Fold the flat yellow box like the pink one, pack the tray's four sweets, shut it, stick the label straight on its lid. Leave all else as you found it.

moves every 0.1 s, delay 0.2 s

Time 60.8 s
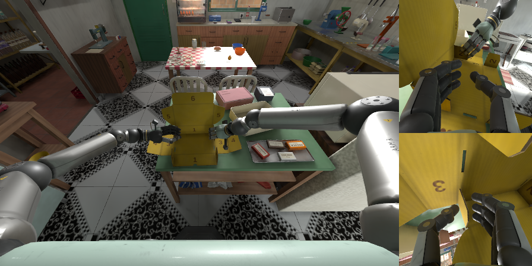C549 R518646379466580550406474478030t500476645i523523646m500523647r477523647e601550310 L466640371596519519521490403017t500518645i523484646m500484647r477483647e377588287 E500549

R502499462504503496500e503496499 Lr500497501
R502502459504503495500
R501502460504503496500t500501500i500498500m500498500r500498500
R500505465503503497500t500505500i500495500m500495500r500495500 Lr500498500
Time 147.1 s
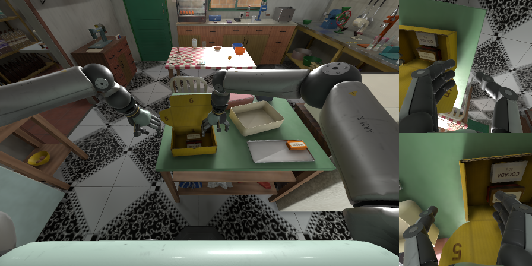C549 R519634375499599511400500491112t500434645i523564647m500564647r477564647e573538320 L438621360519596519403521492040t500530645i523472647m500472647r477473647e373543294 E500549

R557499496
R557499496499501500500
R556498496
R556498496e527497484
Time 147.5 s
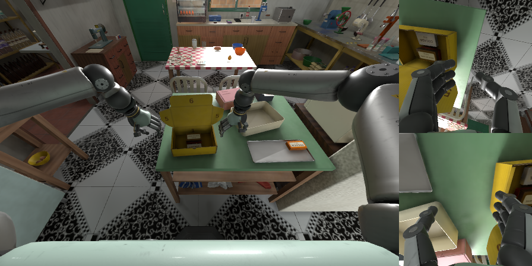C549 R546634374499599510400500491112t500434645i523564647m500564647r477564647e594537312 L438621360519596519403521492040t500530645i523472647m500472647r477473647e373544294 E500549

R554499496499500500500
R555500495
R556503495499500499500
R556505496
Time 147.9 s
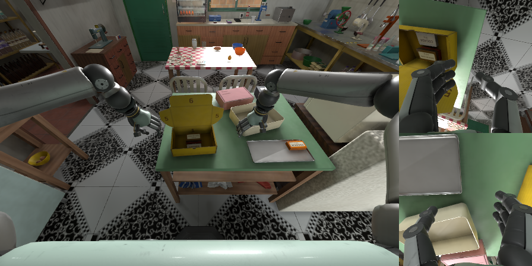C549 R567634373499600509400500492112t500434645i523564647m500564647r477564647e604536306 L438621360519596519403521492040t500530645i523472647m500472647r477473647e373544294 E500549

R554507496
R555509495499501500500e512504490
R555509495e509508493
R554509496e509512493
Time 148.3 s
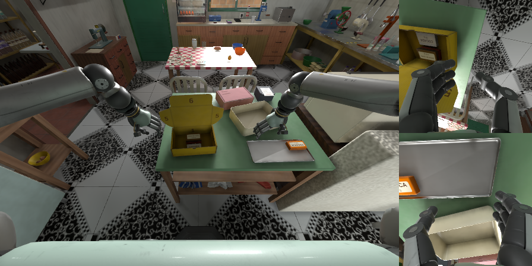C549 R595637372499600508400500492112t500434645i523564647m500564647r477564647e615539298 L438621360519596519403521492040t500530645i523472647m500472647r477473647e373544294 E500549

R553510495499500499500e506514496
R553509495e502513500
R554509495e500515502
R554509495
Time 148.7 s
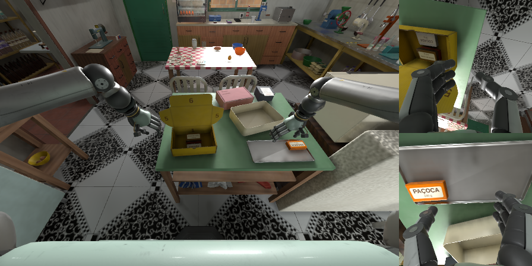C549 R616641370499600506400500493112t500434645i523564647m500564647r477564647e618542295 L438621360519596519403521492040t500530645i523472647m500472647r477473647e373544294 E500549

R543507496500501500500
R521502498
R503499499500500499500
hold
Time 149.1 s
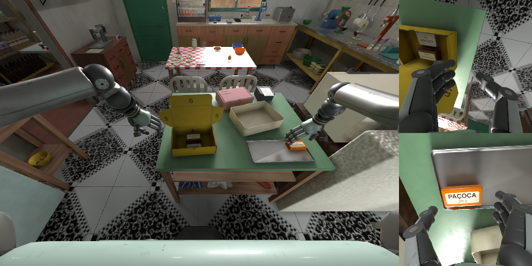C549 R639645369499600506400499493112t500434645i523564647m500564647r477564647e617549297 L438621360519596519403521492040t500530645i523472647m500472647r477473647e372544294 E500549

hold
hold
hold
R498499499
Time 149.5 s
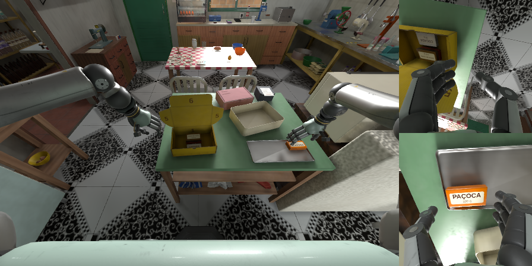C549 R639645369500600506400500493112t500434645i523564647m500564647r477564647e617548297 L438621360519596519403521492040t500530645i523472647m500472647r477473647e372544294 E500549

R497499499
R498499499
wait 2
R499510498
R498520498
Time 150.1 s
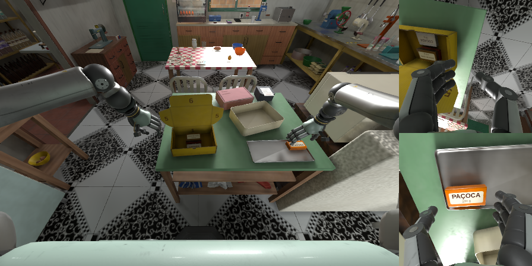C549 R639645369500600506400500493112t500434645i523564647m500564647r477564647e617548297 L438621360519596519403521492040t500530645i523472647m500472647r477473647e373544294 E500549

R498522499
R499517499
R499510499
R499504498
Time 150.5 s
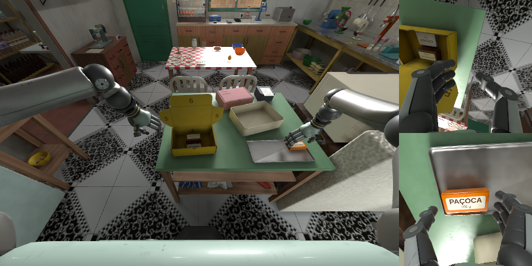C549 R638653369500600505400500493112t500434645i523564647m500564647r477564647e615554298 L438621360519596519403521492040t500530645i523472647m500472647r477473647e373544294 E500549

R499501498
hold
hold
Rt500503500i500498500m500499500r500498500
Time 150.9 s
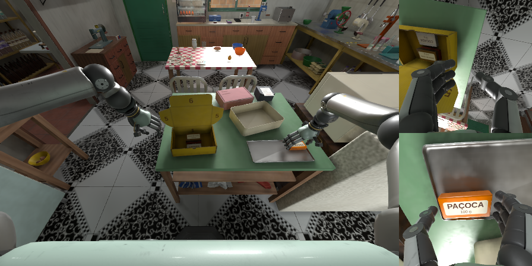C549 R638656369500600506400500493112t500434645i523564647m500564647r477564647e615555299 L438621360519596519403521492040t500530645i523472647m500472647r477473647e373544294 E500549

Rt500507500i500495500m500495500r500495500
Rt500510500i500492500m500492500r500492500
Rt500511500i500490500m500490500r500490500
Ri500489500m500489500r500489500
Rt500497500i500499500m500501500r500499500
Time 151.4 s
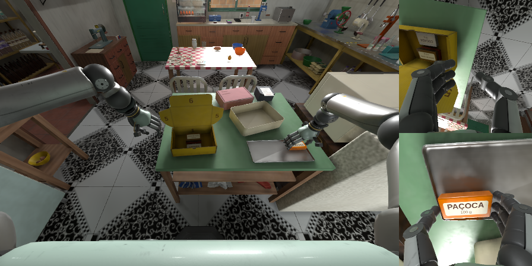C549 R638656369500600506400500493097t500442645i523557647m500557647r477557647e615555298 L438621360519596519403521492040t500530645i523472647m500472647r477473647e373544294 E500549

Rt500500501i500499500m500501500
Rt500506502i500499501m500499501r500499501
Rt500510502i500497501m500495501r500495501
hold
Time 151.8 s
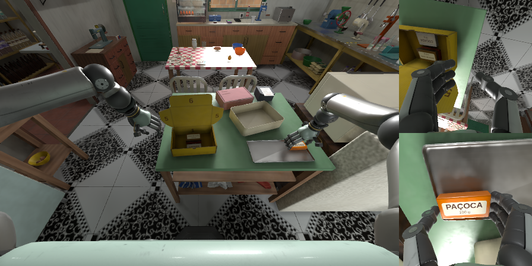C549 R638656369500600506400500493098t500440645i523555646m500556647r477555647e615554298 L438621360519596519403521492040t500530645i523472647m500472647r477473647e373544294 E500549

Rt500510500i500493500m500493500r500493500
R499499499
hold
Ri500495500m500495500
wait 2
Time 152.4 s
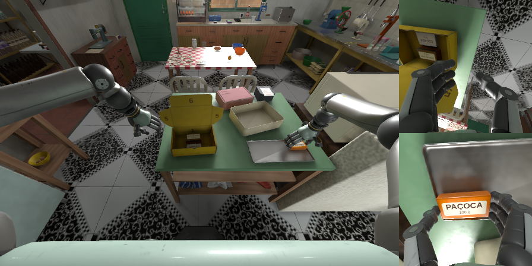C549 R638656369500600506400500493095t500441645i523554646m500554647r477554647e615555299 L438621360519596519403521492040t500530645i523472647m500472647r477473647e373544294 E500549

R499495498
R499480498
R496466499
R481468498
R465477497
R453485497
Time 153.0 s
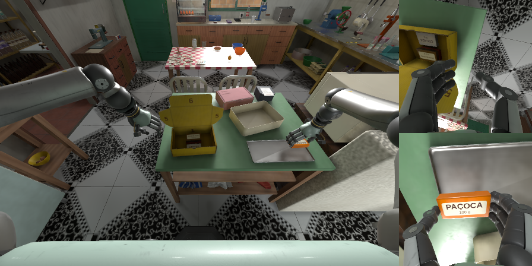C549 R637647369500600506400500493095t500441645i523554646m500554647r477554647e618548295 L438621360519596519403521492040t500530645i523472647m500472647r477473647e372544294 E500549

R448489497
R447490497e496491503
R446490497
R446489497500499500500
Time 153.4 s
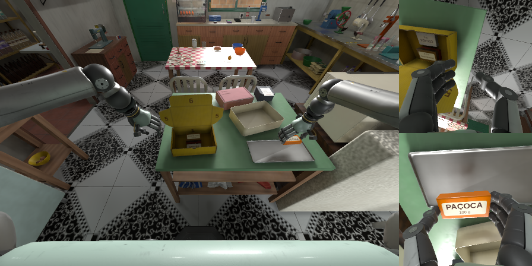C549 R620641368500600506400501493095t500441645i523554646m500554647r477554647e620545293 L438621360519596519403521492040t500530645i523472647m500472647r477473647e373544294 E500549

R447489497
R447490497
R447491497
R446491497e480493518
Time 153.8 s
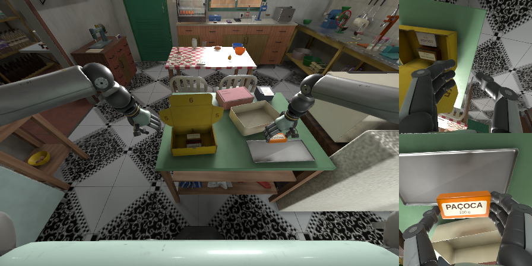C549 R594636367501600506400501493095t500441645i523554646m500554647r477554647e616541297 L438620360519596519403521492040t500530645i523472647m500472647r477473647e373543294 E500549

R446491497e476486519
R446492497e473488520
R447494497e472495520
R446495497500499501500e471499520
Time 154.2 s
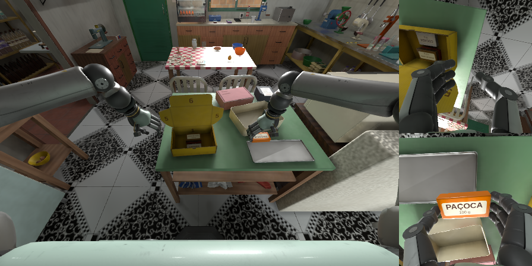C549 R570634366501600506400501492095t500441645i523554646m500554647r477554647e607538304 L438621360519596519403521492040t500530645i523472647m500472647r477473647e373544294 E500549

R447497497e468500520
R446497497e463492519
R446497497e460491518
R447496497e460497517
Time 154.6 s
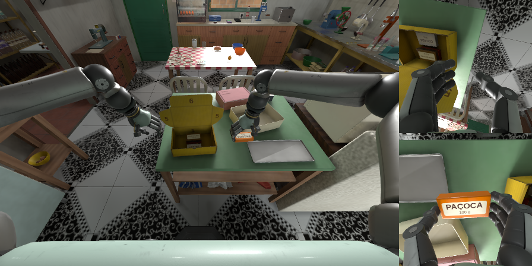C549 R547632365500600505400500492095t500441645i523554646m500554647r477554647e594535312 L438621360519596519403521492040t500530645i523472647m500472647r477473647e373544294 E500549

R447497497e459503516
R448498497e457503514
R448498497
R448497497
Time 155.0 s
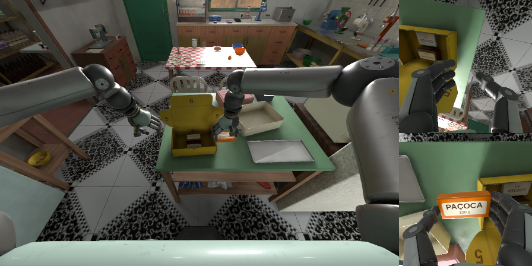C549 R526632364500600505400500492095t500441645i523554646m500554647r477554647e581535317 L438621360519596519403521492040t500530645i523472647m500472647r477473647e373544294 E500549

R449498497
R452499497e453502504
R457501497501499500500e455495500
R469510498e465501499
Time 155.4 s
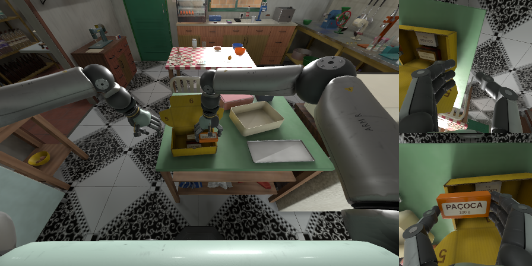C549 R500631363500600505400500492095t500441645i523554646m500554647r477554647e558536322 L438621360519596519403521492040t500530645i523472647m500472647r477473647e373544294 E500549

R481521498
R492533499
R498538500
R502532499
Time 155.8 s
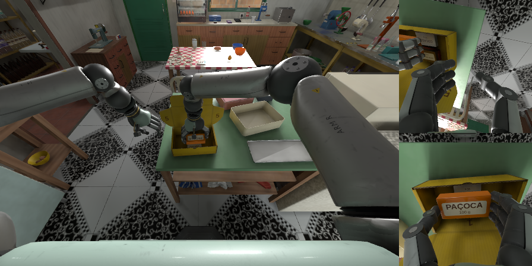C549 R489636363500600506400501491095t500441645i523554646m500554647r477554647e548537322 L438621360519596519403521492040t500530645i523472647m500472647r477473647e374544294 E500549

R501520498
R501509498
R501503498
hold
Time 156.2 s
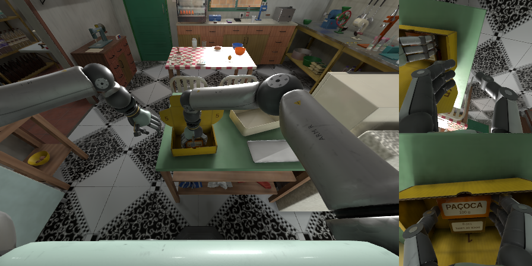C549 R488649363500600506400501491095t500441645i523554646m500554647r477554647e545546322 L438621360519596519403521492040t500530645i523472647m500472647r477473647e373543294 E500549

hold
hold
hold
hold
R503498499
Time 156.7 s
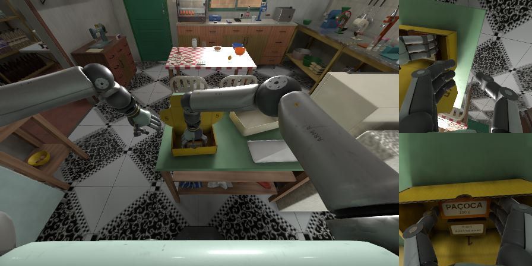C549 R488651363500600506400500491095t500441645i523554646m500554647r477554647e545547322 L438621360519596519403521492040t500530645i523472647m500472647r477473647e373543294 E500549

hold
hold
hold
Rt500505500i500498500m500497500r500497500 L501492503501508501500
Rt500501500i500500501m500500501r500500501 L501485507502516502500e506488505
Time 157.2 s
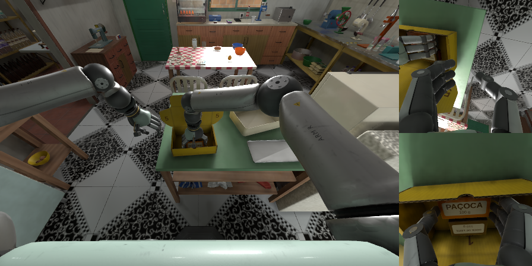C549 R488650363500600506400500491095t500441645i523554646m500554647r477554647e546546322 L438621360519596519403521492040t500530645i523472647m500472647r477473647e373543294 E500549

Rt500499500i500501500m500501500r500501500 L502481509503518502500e509481506
Rm500501500 L502482509503518502500e509483506
R501498499t500499501i500501500m500501500r500501500 L501482508502519502500
R501494499t500499500 L501482508502519503500
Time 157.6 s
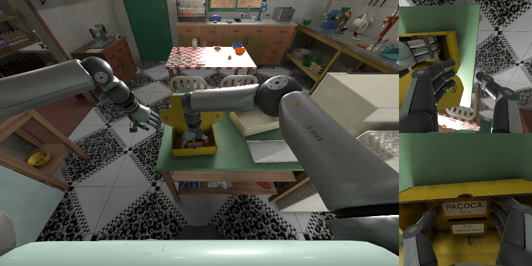C549 R488651363500600506400500491097t500440645i523555647m500555647r477555647e546547322 L438615363521596517403519514040t500530645i523472647m500472647r477473647e376538296 E500549

R501475499500499500500t500495500i500505500m500505500r500505500 L502483509503518503500e512483507
R503456499500497500500t500504500i500498500m500499500r500498500 L502483509503518502500e513480506
R513451502500492501500t500508500i500494500m500494500r500494500 L502483509502519502500
R525457504501487501500t500513500i500489500m500490500r500490500 L503486510502519502500
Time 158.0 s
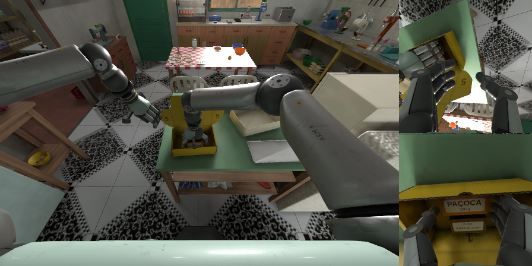C549 R488644363500600506401500490102t500438645i523558647m500558647r477558647e548540322 L439608367523596514410515541040t500530645i523472647m500472647r477473647e380531297 E500549

R536462507501485501500t500512500i500488500m500489500r500489500 L504490513503518503500
R542465509501484501500i500488500m500489500r500488500 L505493515503518503500
R543467509501484502500t500506500i500488500m500489500r500488500 L506496515502519502500
R542467509500484502500t500505500i500488500m500489500r500488500 L506498516502519502500
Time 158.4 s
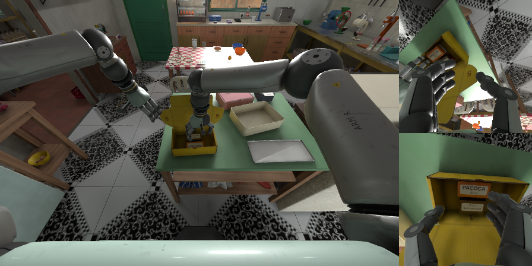C549 R498627365498600507403500474083t500448645i523548647m500549647r477549647e558531321 L439603372523597512423511562040t500530645i523472647m500472647r477473647e384527301 E500549

R542467512500484501500t500507500i500488500m500488500r500489500 L506498517503518502500
R541467516501485501500t500508500i500494500m500488500r500490500 L506499517503518503500
R538470521501485501500t500509500i500495500m500495500r500495500 L506500516503518503500
R534472526501484501500t500510500i500496500m500495500r500496500 L506502515503519502500
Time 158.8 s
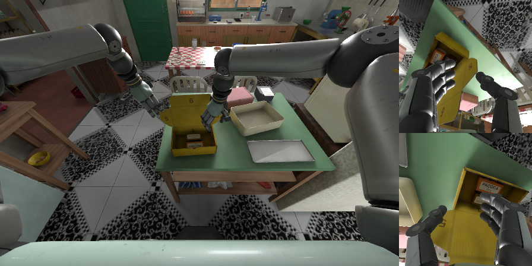C549 R518611371493600507414498449061t500456645i523533647m500534647r477533647e576520314 L442602380523597508446507584040t500530645i523472647m500472647r477473647e395524308 E500549

R521479533502484501500t500511500 L506505511503519502500
R506488538502485501500t500502499m500497499r500497499 L506507508502518502500
R496496535501485500500t500505499i500496499m500496499r500496499 L505508505502518502500
R492500528502484500500t500502500i500499500m500500499r500499500 L504508504503517502500
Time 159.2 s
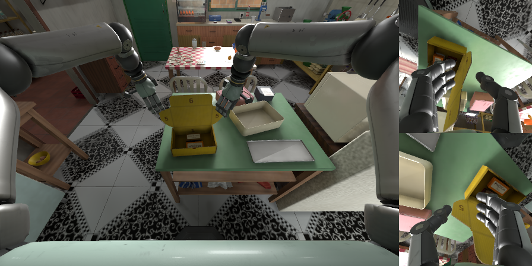C549 R529601384489599507429497430044t500466645i523529647m500528647r477529647e572517314 L444604387522597505471502596040t500530645i523472647m500472647r477473647e405524312 E500549

R493502515502484501500t500502500m500499500 L503504501502511501500
R497501504502484501500t500505499i500498500m500499500r500499500
R500502499502484501500t500502500i500501500m500501500r500501500
R500502499502484502500t500503500i500499500m500500501r500499500 L501499497
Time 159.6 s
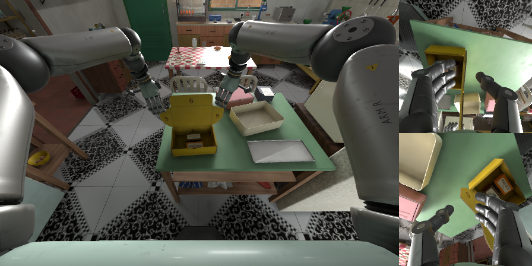C549 R527602394487599506447498415041t500468645i523527647m500527646r477527647e562520316 L446607388521598503491499600040t500530645i523472647m500472647r477473647e409524313 E500549

R499503499501485502500t500500501i500501500m500502500r500501500
R498503500501485501500i500501500m500501500
R498503500502485501500e492509504
R499502499502485501500
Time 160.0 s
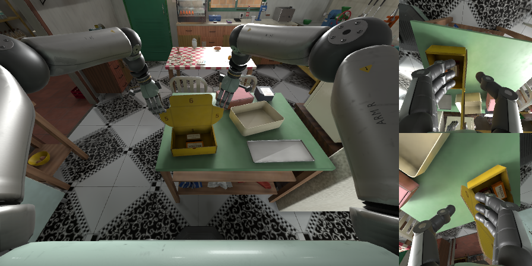C549 R526603395483599504466498406038t500471645i523527646m500527647r477527646e561520317 L446606388521598503491499600040t500530645i523472647m500472647r477473647e409524314 E500549

R500502499501484501500
R499502500501484501500
R498502499501485502500
R499502499501486502500
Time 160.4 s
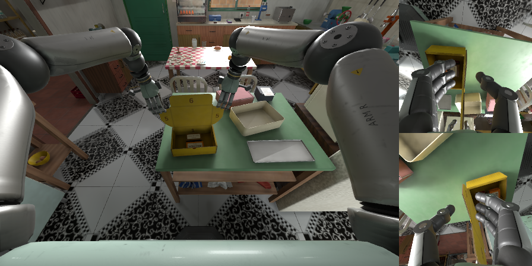C549 R525604396481598502492500400040t500470645i523528647m500528646r477527646e558522318 L446606388521598503491499600040t500530645i523472647m500472647r477473647e409524313 E500549

R500501499501491501500
hold
hold
hold
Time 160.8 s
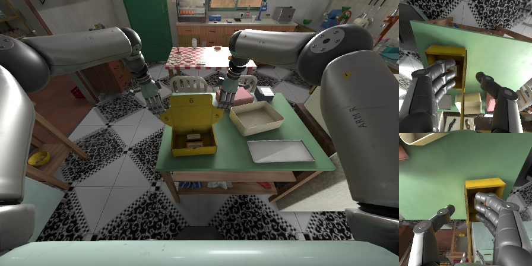C549 R524605396479598499509501400040t500470645i523528647m500528646r477527646e558523318 L446607388521598503491499600040t500530645i523472647m500472647r477473647e409524313 E500549

hold
hold
R500500498 L501499498
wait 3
R498512496501500500500t500504499i500497500m500497500r500497500e500515505 L504511499t500497500i500503500m500504500r500503500
R495524495t500506499i500495500m500496500r500495500e502522507 L506522500500501500500t500495500i500505500m500505500r500505500
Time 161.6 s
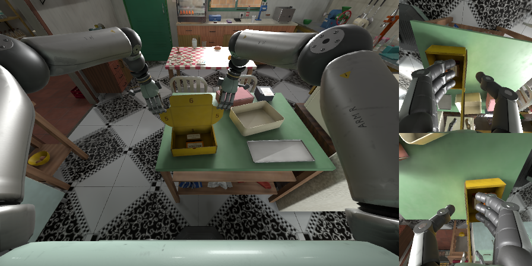C549 R524605396479598500509501400040t500470645i523528647m500528646r477527646e558523318 L446606388521598503491499600040t500530645i523472647m500472647r477473647e409524313 E500549

R496526496t500506500m500496500 L506523501i500505500m500505500r500505500
R497518497t500505500i500495500m500496500r500495500 L505516500500500499500t500495500i500505500m500505500r500505500
R499508497501500501500t500504500i500495500m500496500r500495500 L502507498t500495500i500505500m500505500r500505500
R500502497t500505500i500495500m500496500r500495500 L500502497t500495500i500505500m500505500r500505500
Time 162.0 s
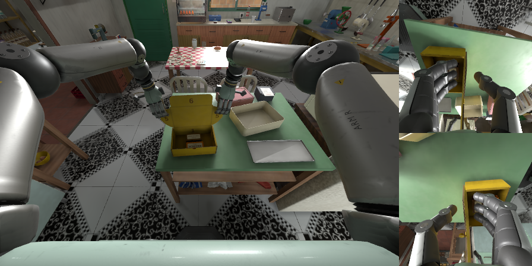C549 R522615395479598500509502400030t500475645i523523646m500524646r477523646e559529320 L448616389521598502492500600030t500525645i523477647m500477647r477478647e409529315 E500549

R501499497500501500500t500505500i500495500m500496500r500495500 L501499498500499500500t500495500i500505500m500505500r500505500
R500500497t500505500i500495500m500496500r500495500 Lt500495500i500505500m500505500r500505500
R500501498500501500500t500505500i500495500m500496500r500495500 L501500499t500495500i500505500m500505500r500505500
Rt500505500i500495500m500496500r500495500 L500501498500499500500t500495500i500505500m500505500r500505500
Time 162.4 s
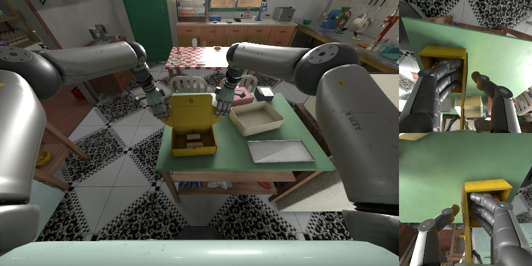C549 R522616395479598501508502400020t500481645i523517647m500519646r477517646e560530320 L448616389522598502491500600019t500520645i523483647m500483647r477483647e409530316 E500549

Rt500505500i500495500m500496500r500495500 Lt500495500i500505500m500505500r500505500
Rt500505500i500495500m500496500r500495500 Lt500495500i500505500m500505500r500505500
Rt500505500i500495500m500496500r500495500 L501498498t500495500i500505500m500505500r500505500
Rt500505500i500495500m500496500r500495500 Lt500495500i500505500m500506500r500505500
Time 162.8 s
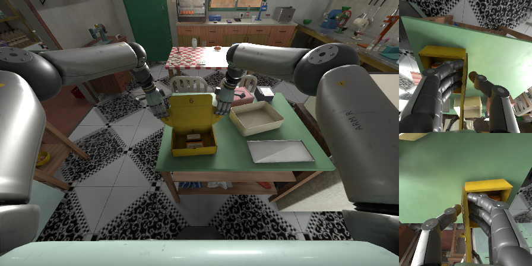C549 R522616395479598501507503400011t500486645i523511647m500514646r477511647e560530320 L448617389522598503490500599008t500514645i523489647m500489647r477489647e409530315 E500549

Rt500499500i500495500m500496500r500495500 Lt500495500i500505500m500506500r500505500
Ri500495500m500496500r500496500 Lt500495500i500505500r500501500
Rm500496500r500497500 Lt500497499i500501499m500502499r500502499
Ri500500499m500495500 Lt500492496i500503498m500504498r500504498
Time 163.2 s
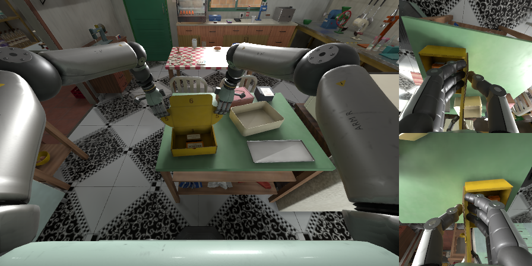C549 R522616395479598501507503400005t500487645i523506647m500510646r477506647e560530320 L448617389522598503490500599000t500511646i523493647m500493648r477492647e409530315 E500549

Ri500501500m500495500 Lt500488494i500505497m500506497r500507497
Rt500504498i500498499m500500499r500498499 Lt500488493i500506497m500507496r500507497
Rt500509497i500494499m500499499r500495498 Lt500487494i500507497m500508496r500508497
R501499497500505500500t500513495i500492497m500497498r500493497 L501499497500495500500
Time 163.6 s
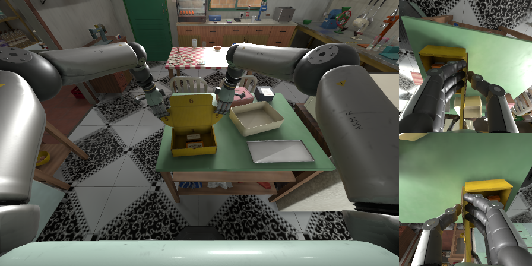C549 R522616395479598501507503400002t500486645i523506647m500506647r477505647e560530320 L448617389522598502490500599000t500509645i523493646m500493647r477493647e409530315 E500549

R501499494500513500500r500493497 L502499494500487500500
R500499492500518501500i500493497m500496498r500492496 L502499493500483500500e490501496
R500499491500519501500 L502499492500481500500
R499499492500519500500 L503498493500481500500
